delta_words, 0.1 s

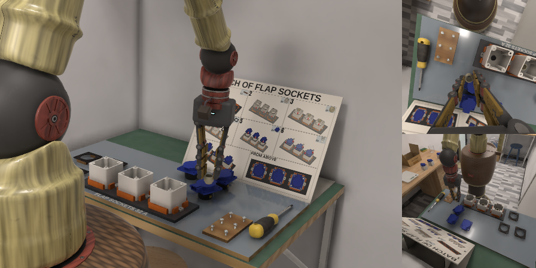R 42 448 1081, -2 100 1, -96 -2 28, 22. Camera 559, 1 31 95, 100 -5 0

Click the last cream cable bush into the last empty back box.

R left 54 up 18 near 12 ccw 2 tipleft 2 close 4
